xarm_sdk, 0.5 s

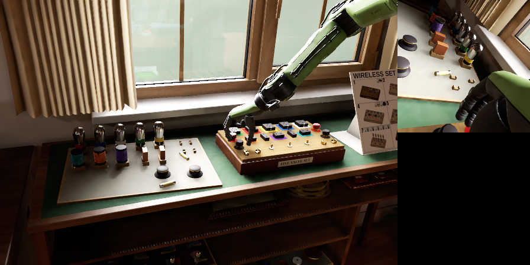R 304 -532 80, 6 -4 -100, 78 -62 7, 47, tips 19 6 125, 24 68 125, 6 68 125, -10 40 66. Base. Camera 758 376 569, -30 -85 -43, -95 32 3
arm.set_servo_cartesian([303.8, -531.7, 79.6, 176.0, -0.6, 51.7])
arm.set_gripper_position(416)
arm.move_thumb(18.9, 6.1, 125.0)
arm.move_index(23.6, 68.4, 125.1)
arm.move_middle(6.3, 67.9, 125.4)
arm.move_ring(-9.9, 40.1, 65.8)
base.move(0.0, 0.0, 0.0)

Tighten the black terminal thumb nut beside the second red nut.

arm.set_servo_cartesian([304.5, -510.4, 80.2, 175.9, -0.8, 46.3])
arm.set_gripper_position(252)
arm.move_thumb(14.9, 24.5, 124.7)
arm.move_index(23.4, 67.7, 125.1)
arm.move_middle(6.1, 67.5, 125.1)
arm.move_ring(-9.9, 40.1, 65.9)
base.move(0.2, 0.0, 0.0)
